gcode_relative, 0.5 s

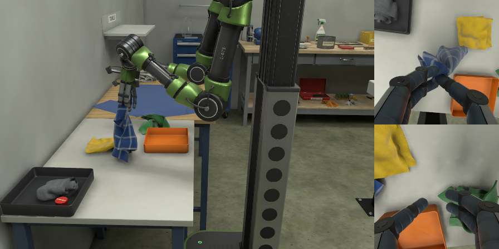R 501 -283 147, 1 0 -100, -9 -100 -1, 26, tips 0 -22 145, 12 21 147, -12 21 147. L 471 26 274, 21 0 -98, 0 -100 0, 0, tips 0 6 146, 12 -5 148, -12 -4 147. Base. Camera 221 1305 686, 0 -93 -37, -100 -1 1

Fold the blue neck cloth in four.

T2 G91 G1 X6.2 Y2.5 Z-6.9 A0.0 B0.0 C1.0 S0.0
